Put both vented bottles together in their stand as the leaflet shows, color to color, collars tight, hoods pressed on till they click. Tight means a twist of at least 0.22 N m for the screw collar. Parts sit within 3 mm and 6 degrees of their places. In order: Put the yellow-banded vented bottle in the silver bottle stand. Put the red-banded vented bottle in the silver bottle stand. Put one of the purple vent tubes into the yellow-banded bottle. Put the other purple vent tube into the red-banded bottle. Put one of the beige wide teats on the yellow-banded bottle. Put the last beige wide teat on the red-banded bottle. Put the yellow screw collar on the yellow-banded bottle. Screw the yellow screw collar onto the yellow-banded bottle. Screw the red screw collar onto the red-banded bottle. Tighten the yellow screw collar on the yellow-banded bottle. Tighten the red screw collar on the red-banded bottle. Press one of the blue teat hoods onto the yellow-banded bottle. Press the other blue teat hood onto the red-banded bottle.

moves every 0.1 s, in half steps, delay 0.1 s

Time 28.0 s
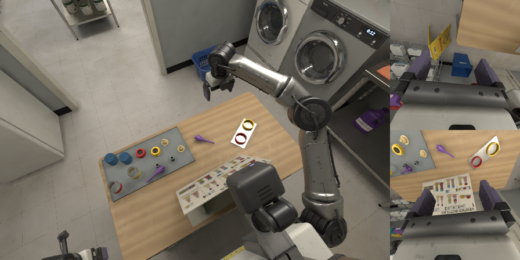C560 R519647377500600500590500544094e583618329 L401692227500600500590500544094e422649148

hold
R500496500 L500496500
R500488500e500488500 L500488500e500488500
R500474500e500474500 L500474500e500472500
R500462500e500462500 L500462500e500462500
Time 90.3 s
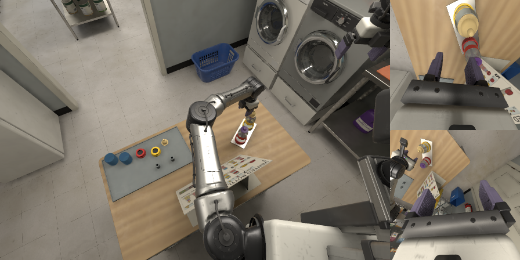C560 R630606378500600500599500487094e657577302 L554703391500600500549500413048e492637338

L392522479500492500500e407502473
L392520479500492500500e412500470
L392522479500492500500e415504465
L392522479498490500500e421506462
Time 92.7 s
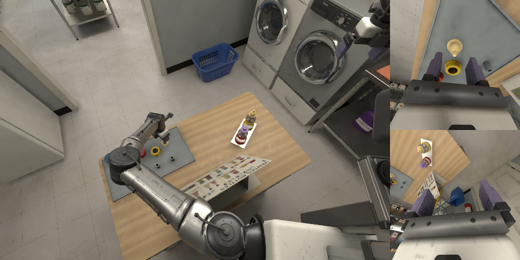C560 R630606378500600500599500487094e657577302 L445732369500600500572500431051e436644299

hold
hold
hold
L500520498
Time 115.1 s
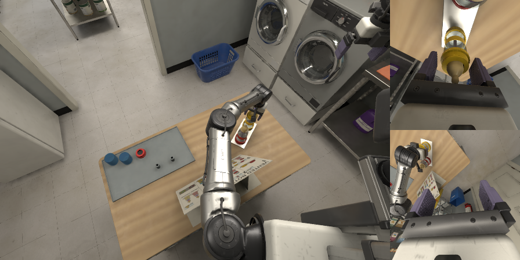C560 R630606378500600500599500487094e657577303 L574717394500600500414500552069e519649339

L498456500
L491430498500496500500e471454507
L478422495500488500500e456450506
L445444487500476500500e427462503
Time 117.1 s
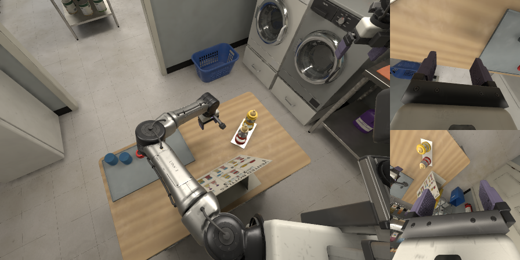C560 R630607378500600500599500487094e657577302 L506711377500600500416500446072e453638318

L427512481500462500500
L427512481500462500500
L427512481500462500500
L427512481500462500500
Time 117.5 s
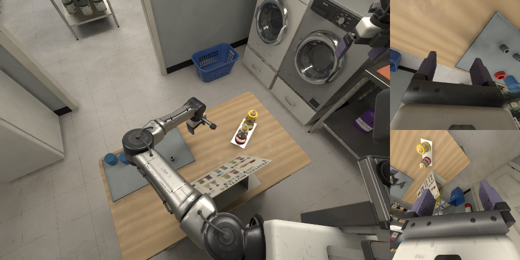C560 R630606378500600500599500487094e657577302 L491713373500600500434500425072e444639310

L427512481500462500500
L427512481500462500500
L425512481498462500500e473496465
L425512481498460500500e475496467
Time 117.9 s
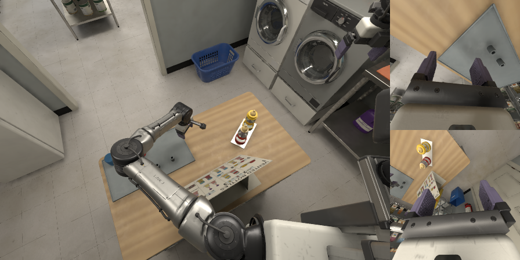C560 R630606378500600500599500487094e657577302 L478715369500600500454500411072e439640303

L426512483500460500500e475494463
L425514479500462500500
L423512480500462500500
L423512480500462500500
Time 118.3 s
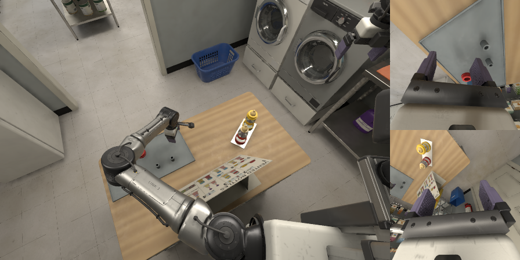C560 R630607378500600500599500487094e657578303 L460718364500600500484500401072e432639294

L423514480500462500500
L421514480500462502500
L419514479500462502500
L417514479500462500500
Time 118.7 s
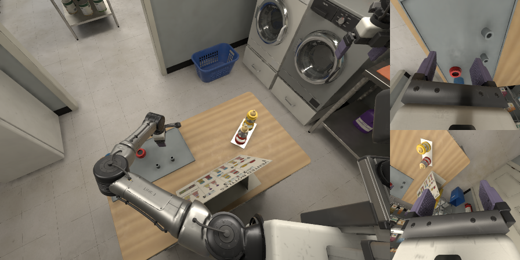C560 R630606378500600500599500487094e657578303 L445721361500600500509500400072e429639289

L414514478500462500500
L410514479500462500500
L410518477500462500500
L414524478500464500500
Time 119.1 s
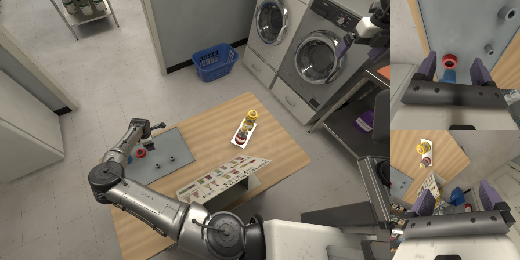C560 R630606378500600500599500487094e657578302 L427724356500600500536500407072e427640284

L425528479500468502500e501504504
L449532486500476502500
L472532494500484500500
L491528496500492500500
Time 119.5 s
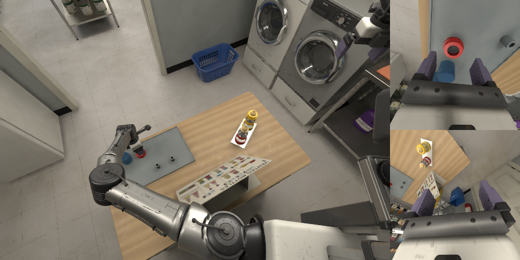C560 R630606378500600500599500487094e657577302 L411730352500600500558500418072e428642284

L498520499
L498512500
L500508502
hold
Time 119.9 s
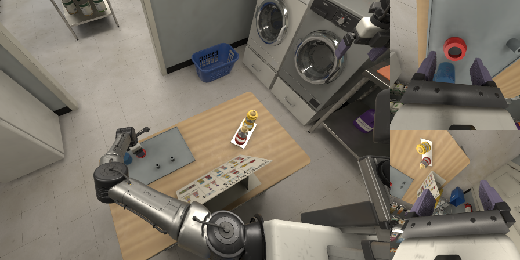C560 R630606378500600500599500487094e657577302 L410734352500600500560500420072e428644286

hold
L500500500
hold
L500504500
L500526500
L501546498
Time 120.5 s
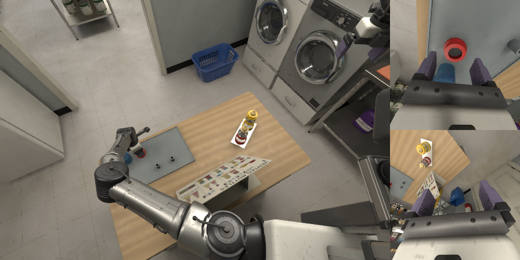C560 R630606378500600500599500487094e657577303 L411735352500600500559500420072e429645286

L501552498
L500542498
L500522500
hold
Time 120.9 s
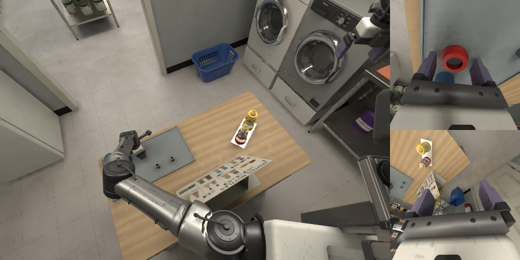C560 R630606378500600500599500487094e657577303 L411745351500600500559500420072e431649290

L500500500
L498500500500500500460
L500500500500500500460
L500500500500500500460
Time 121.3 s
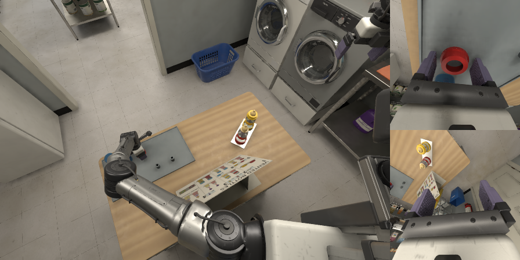C560 R630606378500600500599500487094e657577303 L411745352500600500559500420070e431650290

L500500500500500500460
L500500500500500500460
L500500500500500500490
L500500500500500500490
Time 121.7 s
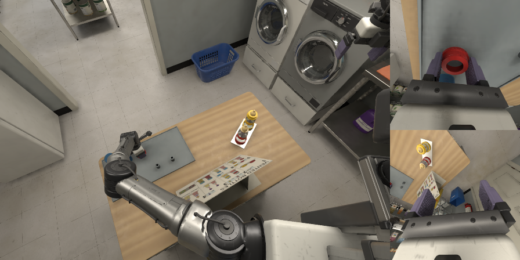C560 R630606378500600500599500487094e657577302 L411745352500600500559500420050e431650290

L500500500500500500490
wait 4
L500478500
L504456501500498500500
L528438504500488500500
L558436509500478500500
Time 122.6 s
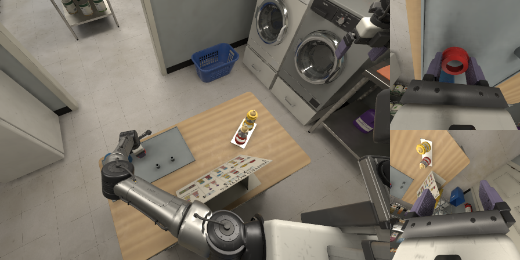C560 R630606378500600500599500487094e657577303 L411741352500600500560500420050e430647288

L585446510500472498500
L600458513500468498500
L606468513500464498500e500484510
L607470515500462500500
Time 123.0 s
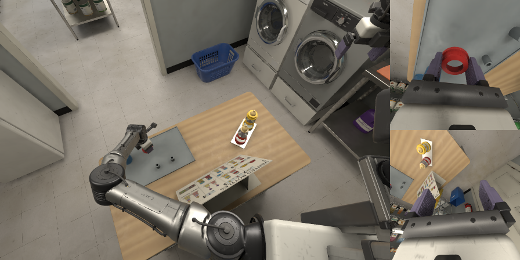C560 R630607378500600500599500487094e657578303 L430728354500600501576500435050e427640284

L607470515500462500500
L608470513498462499500
L606472513500460498500
L602470514500460500500
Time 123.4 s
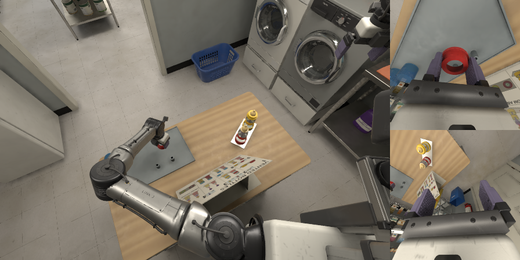C560 R630606378500600500599500487094e657578303 L449723356500600500589500455050e428639287

L600472513500460500500
L598472515500460498500
L598472513500460498500
L596472514500462500500e530492546
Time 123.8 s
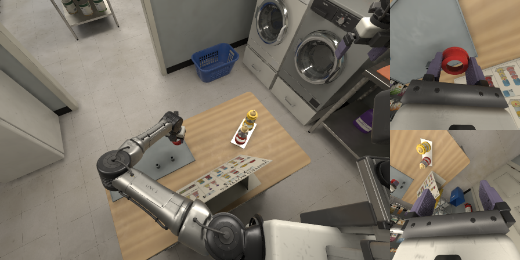C560 R630606378500600500599500487094e657578303 L471717359500600500599500483050e432639294

L598472513500462500500e535492551
L598474513500460500500e540492554
L597474511500460498500
L597472511500460498500
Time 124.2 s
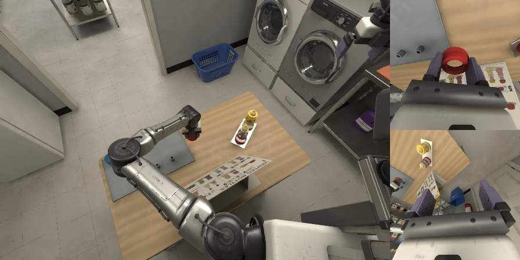C560 R630607378500600500599500487094e657578303 L494710362500600500599500515050e442637308

L598472513500460500500
L600472515500460500500
L602470514500462500500
L604470514500462498500e567492554
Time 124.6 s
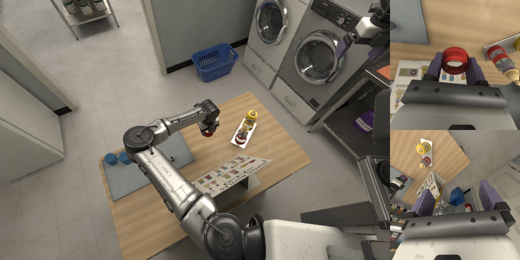C560 R630606378500600500599500487094e657577303 L514704365500600500590500543050e453637319

L606470513500462498500e573486554
Re500500500 L607470515500462500500
L606470513500462500500
L607468515502464500500
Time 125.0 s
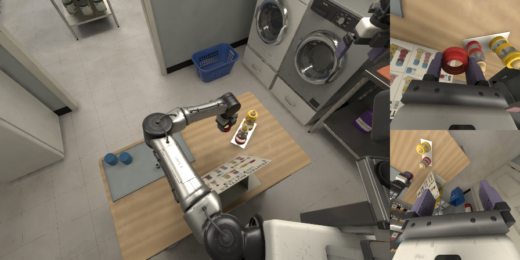C560 R630606378500600500599500487094e657577302 L537698368500600500575500566050e470634330

L600480515500468500500
L591488511500472500500
L565504507500480500500
L536520504500488500500
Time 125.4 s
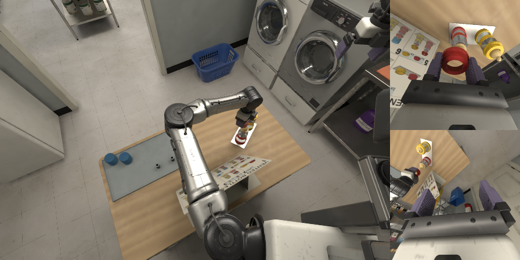C560 R630606378500600500599500487094e657577303 L557694371500600500559500581050e486634336

L513524501
L504520501
L500512502
L500510500
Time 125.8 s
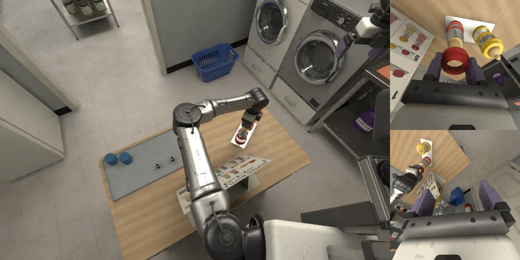C560 R630606378500600500599500487094e657577302 L560699371500600500556500583050e488637337

hold
hold
hold
L498516500
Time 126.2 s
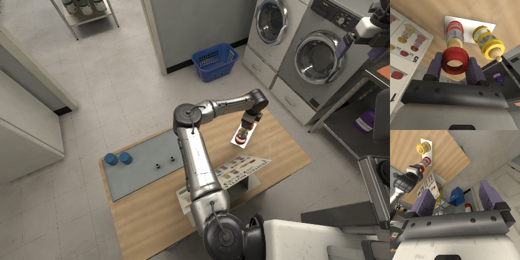C560 R630606378500600500599500487094e657577302 L560699371500600500556500583050e488637337

L496532499
L498540499
L500538500
L500538500
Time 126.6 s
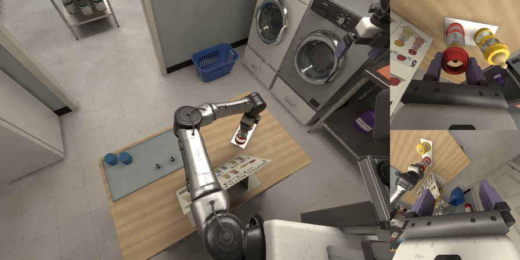C560 R630606378500600500599500487094e657577302 L560707371500600500556500583050e488641337

L500536500502500500500
L500532500e506510501
L500528500
L500522500
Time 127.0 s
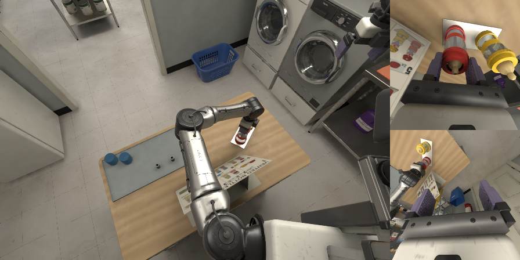C560 R630606378500600500599500487094e657577302 L560713371500600501556500583050e489644336

L500520498
L501514498
hold
L500504500
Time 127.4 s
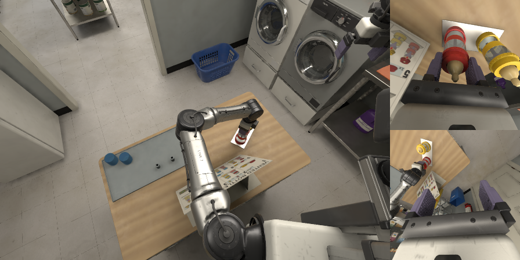C560 R630606378500600500599500487094e657577302 L560716371500600500556500583050e490646336

hold
L500504500500506498500
L500504500500542500500
L501504498500582500500
L501504498500602500500e502494501
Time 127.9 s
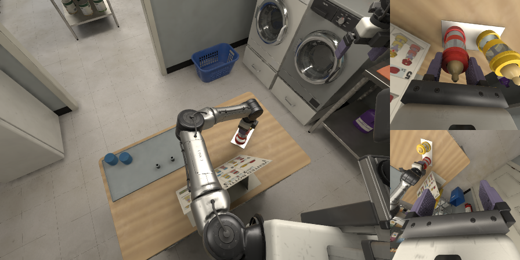C560 R630606378500600500599500487094e657577302 L560716371500600500565500576050e490646336

L500504498500606500500
L500504498500606500500
L501504498500608500500e502494501
L501504498500608500500
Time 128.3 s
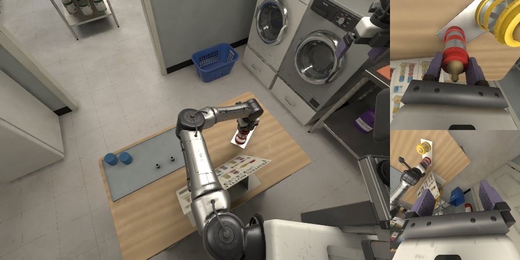C560 R630606378500600500599500487094e657577302 L560716371500600500600500503050e490644337

L501504498500608500500
L501504498500608500500e502496501
L501504496500608500500
L501504496498606500500
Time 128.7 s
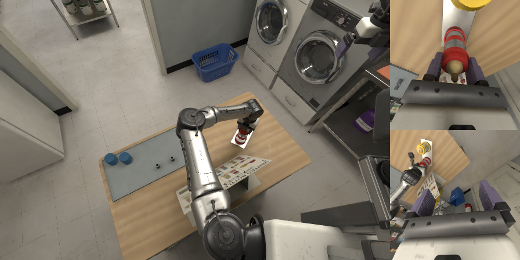C560 R630606378500600500599500487094e657577302 L560716371500600500573500432050e491643337

L501504496498606500500e500496500
L499504496498608500500
L499504496498608500500
L499504496498608500500e500494500
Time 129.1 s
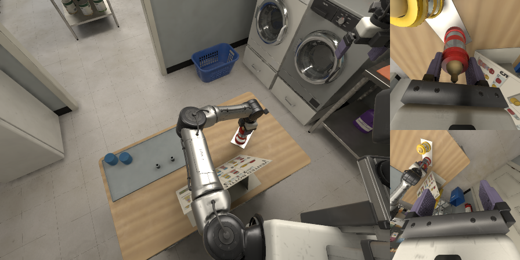C560 R630606378500600500599500487094e657578302 L560716371500600500505500400050e491643337

L499504496498608500500
L499504496498608500500
L499504496500606500500e500498500
L498504499500606500500
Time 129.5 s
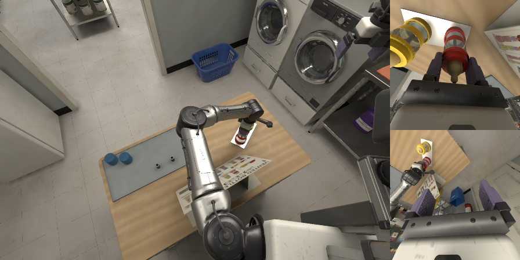C560 R630606378500600500599500487094e657577302 L560716371500600500434500425050e491642337

L498504499498608500500
L498504499498608500500e500498500
L498504499500606500500
L498504499500606500500
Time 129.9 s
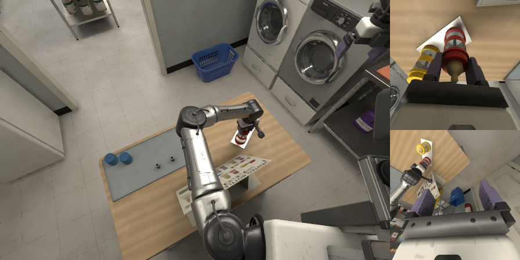C560 R630606378500600500599500487094e657577302 L560716371500600500402500482050e491641337

L498504499500608500500e502496501
L500504500500608502500
L500502500500600502500
L500502500500564500500
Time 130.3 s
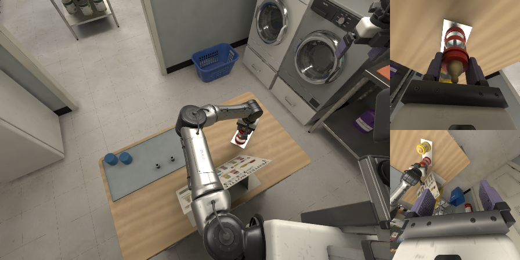C560 R630606378500600500599500487094e657577302 L560716371500600500422500563050e491641337

hold
hold
hold
R498512499496506501500 L500502498499500502519
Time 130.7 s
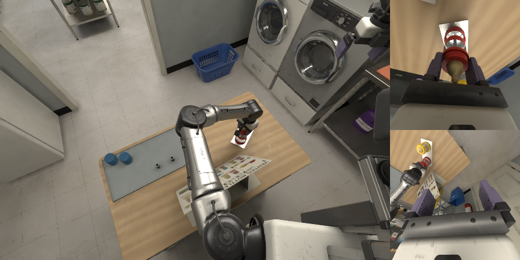C560 R630606378500600500599500487094e657577302 L560716371500600501436500577050e491641337

R495524495492512502480
R492542492486520501500
R489552490481528505500 L500502498500500500500
R487560489479532507500
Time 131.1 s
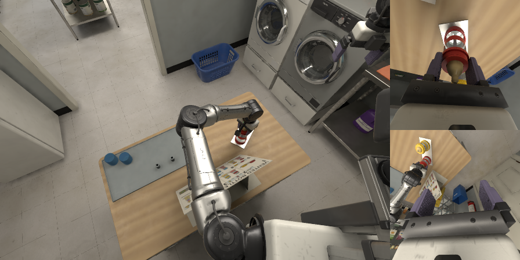C560 R629613377498600493597500476090e658580305 L560717371500600500436500577054e491641337

R487560491479532507500 L500500498500494500500
R486560491480532509500 L500498500500458500500e502496501
R483562490480532511500e510528514 L500498500500418500500
R485560489480532511500e513526509 L500498500500398500500
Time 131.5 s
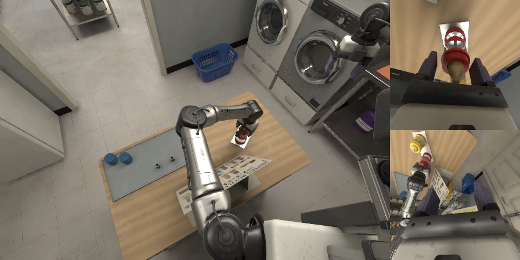C560 R626625375489597479589500454074e660587308 L559717371500600500422500563069e491641337

R486560491481532513500e515530511 L500500500500394500500
R486560491483532514500 L500500500500394500500
R486560491483532514500 L500500500500394500500
R484558492483532514500 L500500500500396500500e500502500
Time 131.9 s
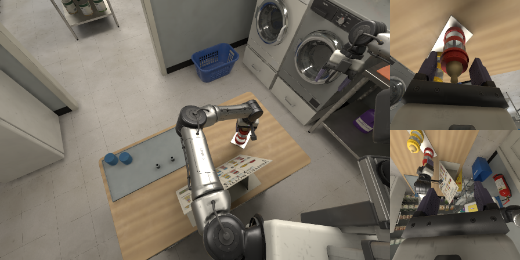C560 R623638373474592471576500434074e664593310 L559716371500600500400500491069e491642337

R482558494485532516500 L500502500500394500500
R484560494486532518500 L500500500500394500500
R484560494488532519500 L500502498500394500500e500502500
R484560494488532519500 L500500500500396500500
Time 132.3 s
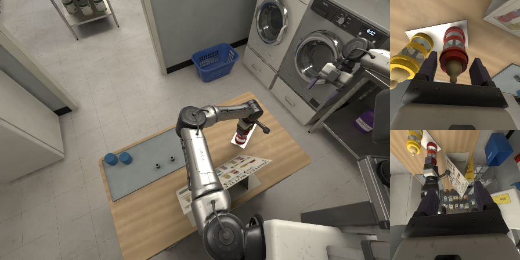C560 R619651371456584469558500419074e670601310 L559717371500600500435500424069e491642337

R485558496488532519500e532532494 L500498502500396500500
R485558496491532521500 L500500500500394500500
R485558496493532520500 L500500500500394500500e500502500
R485560496493532520500 L500502500500394500500
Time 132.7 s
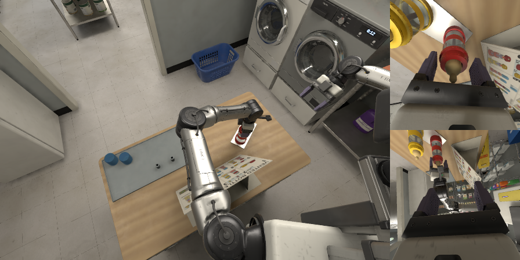C560 R616661370440576474540500408074e675607309 L559717371500600500496500400069e490643337

R485558497493532522500 L500500500500394500500
R485556497495532522500 L500500500500394500500e498502499
R485558497497532521500 L500500500500394500500
R485558497499532523500 L500500500500394500500
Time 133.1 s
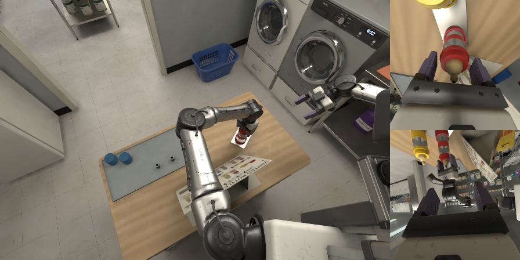C560 R613674370425565486518500402074e682617307 L559717371500600500567500425069e490644337

R487560499499534523500 L500500500500394500500e498504499
R487558499499534523500 L500500498500396500500
R487556499501532522500e524564482 L500500500500396500500
R487558499503532522500e523574478 L500502500500394500500
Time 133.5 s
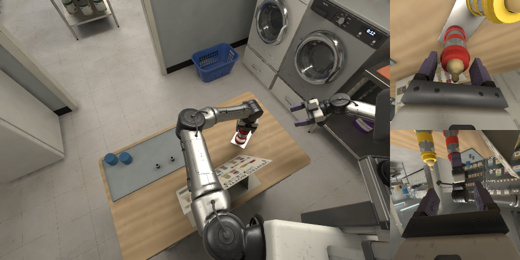C560 R610686369414551505494500400074e689629304 L560717371500600500600500492069e490645337

R487558499506532523500e522582472 L500500500502394500500e498502500
R489558498508532523500 L500500500500394500500
R489556498507532521500 L498494500500402500500
R489558498507532521500 L500478500500436500500
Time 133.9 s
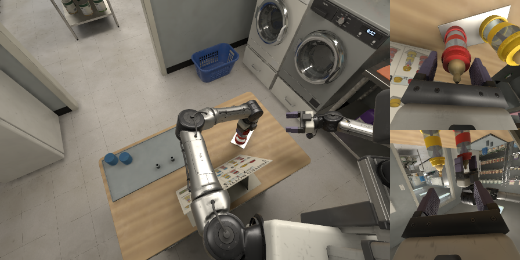C560 R607699369411534530468500405074e694651296 L560717371500600500571500571069e489646336

R488558501509532520500 L500456500e490474500
R486558503511534520500 L504430507500492500500e495458503
R483554506513534519500 L508418517500490500500e503454505
R480552509515532519500 L524430538500478500500
